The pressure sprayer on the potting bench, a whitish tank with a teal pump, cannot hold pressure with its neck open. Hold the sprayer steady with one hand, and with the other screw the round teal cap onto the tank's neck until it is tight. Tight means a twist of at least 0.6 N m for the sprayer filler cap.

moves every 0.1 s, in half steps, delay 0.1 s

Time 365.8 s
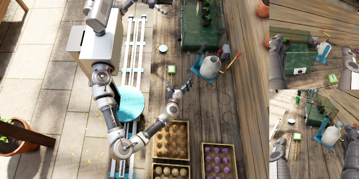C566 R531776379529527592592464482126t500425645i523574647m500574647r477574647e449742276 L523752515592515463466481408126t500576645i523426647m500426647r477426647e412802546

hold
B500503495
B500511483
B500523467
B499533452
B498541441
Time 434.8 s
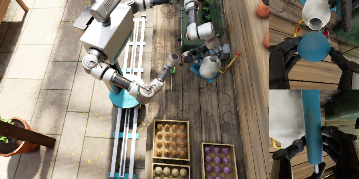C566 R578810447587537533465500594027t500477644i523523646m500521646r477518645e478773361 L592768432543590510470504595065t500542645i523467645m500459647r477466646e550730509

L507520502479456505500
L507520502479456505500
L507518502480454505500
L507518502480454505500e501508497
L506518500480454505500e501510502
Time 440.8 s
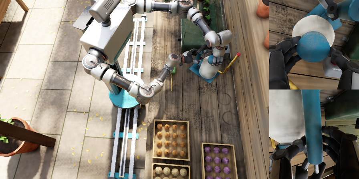C566 R577810447587537533465500594027t500477644i523523646m500522646r477518645e478773361 L600802434501600501502499600063t500540645i523465646m500459647r477466646e551750504

L500504500501608502500
L500504500501608502500
L501504502501604502500e500496500
L499504503501598502500
L499504503501588502500
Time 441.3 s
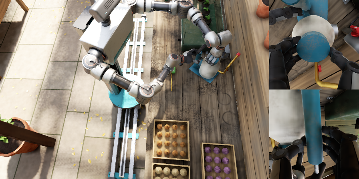C566 R577810447587537533465500594027t500477644i523523646m500522646r477518645e478773361 L600802433501600500585499552063t500540645i523466646m500459647r477466646e551749504

L499504503501580502500
L499502503501570502500
Rt500527488r500486494 L499502504501560502500
L499504504503552501500e500494500
L500502506503548501500
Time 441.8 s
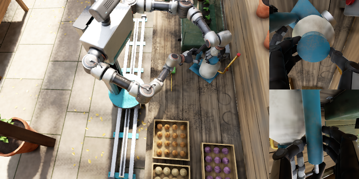C566 R578810447587537533465499594027t500478644i523523647m500522646r477518645e478773361 L599802433500600499599499486065t500540645i523466646m500458647r477467646e551749504

L502502506503542501500
L502502506502536499500i500518495m500527495
Rt500526489i500479492m500481493r500485493 L504502507502526499500
L505502509
hold
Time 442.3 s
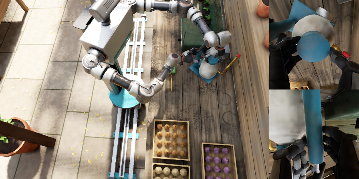C566 R578810448587537532466499594027t500479643i523524647m500523647r477519646e479773362 L598802432500600499592499460065t500540645i523465646m500457647r477468646e551748504

hold
Rt500519493i500483495m500485495r500488495 Lt500475495i500515497m500522497r500508499
Rt500507498i500494498m500495498r500496498 Lt500491499i500505499m500507500r500503500
Rt500499500i500501500m500501500r500501500 Lt500501500i500499500m500499500r500499500
Ri500501500m500501500r500501500 Lt500501500i500499500m500499500r500499500
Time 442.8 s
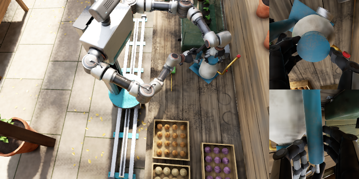C566 R578810448587537532466499594028t500479643i523525647m500524647r477520646e479773362 L598802432500600499592500460066t500541645i523464646m500457647r477468646e551748504

Rt500498500i500501500m500501500r500501500 Lt500501500i500499500m500499500r500498500
Rt500497500i500501500m500501500r500501500 Lt500502500i500499500m500498500r500497500
Rt500493500i500504499m500504499r500506499 Lt500505500i500494500m500494500r500492500
Rt500487501i500510499m500511499r500514499 Lt500511500i500486500m500489500r500481500
R500502500t500487501i500510499m500511499r500517499 Li500487500m500492500r500479500
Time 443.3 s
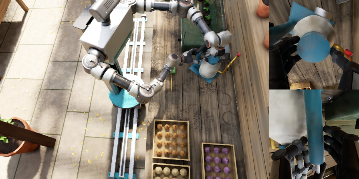C566 R577811447587537532465500594035t500475644i523529647m500528647r477524647e478774361 L599802433500600500590500456074t500544645i523460646m500453647r477464646e551748504

Ri500506500m500507500r500510500 Lt500506500i500492500m500497499r500488500
Rm500502500r500503501 L500500500500502500500i500498500m500501499r500498500
Lm500503499
L500498500i500501500m500502500
R491496497r500499500 L501480497
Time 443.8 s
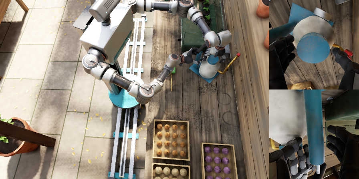C566 R577811447587537533465500594057t500463645i523538647m500537647r477538647e478774361 L599802433500600500589500455087t500552645i523448646m500448646r477448646e551748505

R480490492 L504458494
R471484489 L506434492
R463480485 L505418490499498498500
R454472484499500503500 L502418493495488491500e501456502
R452464482 L497430499489478485500e504464537
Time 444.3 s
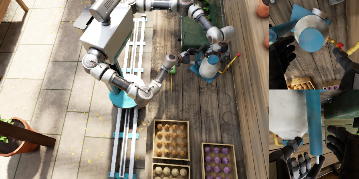C566 R571808444587537533465500594057t500462645i523538647m500537647r477537647e476772356 L600789432501600500590499456086t500553645i523449646m500449647r477448646e550742502

R452460482497500509500 L491438505485472482500
R453458484494500515500 L484442510483472480500
R458460487494500515500 L476448517481472481500
R464460487494500515500e495426480 L467454522482472483500
R471464489496500512500e498430488 L460464526482476485500
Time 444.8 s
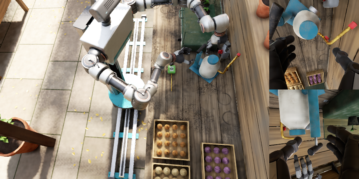C566 R558797440583546531465500594057t500462645i523538647m500537647r477537647e473757346 L597771433519597488596478480086t500553645i523449646m500449647r477448646e551735516

R476468491496500512500 L456472532483478487500
R481472494495500510500 L456482532484482491500
R485476494496500508500 L459488529487486492500
R490482495498500507500 L468494524492490494500
R492486496 L476498517495492497500
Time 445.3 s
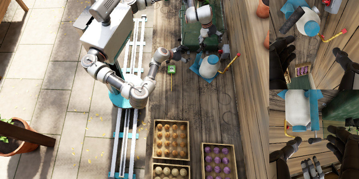C566 R552789437579554529465500594057t500462645i523538647m500537647r477537647e472742344 L586764441535591479594465504086t500553645i523449646m500449647r477448646e550736534

R497492497 L488500508497496499500
L497500503
hold
hold
hold
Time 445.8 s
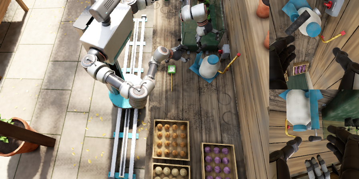C566 R551787437578556529465500594057t500462645i523538647m500537647r477537647e471739343 L583763443537590478593463508086t500553645i523449646m500449647r477448646e550737538

hold
hold
hold
hold
hold
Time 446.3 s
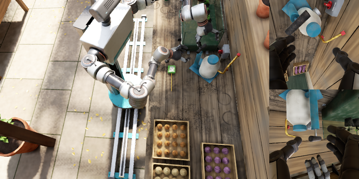C566 R551787437578556529465500594057t500462645i523538647m500537647r477537647e471739343 L583763443537590478593463508086t500553645i523449646m500449647r477448646e550737537

hold
hold
hold
hold
hold
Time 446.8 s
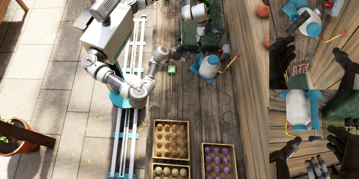C566 R551787437578556529465500594057t500462645i523538647m500537647r477537647e471739343 L583763443537590478593463508086t500553645i523449646m500449647r477448646e550737537

done
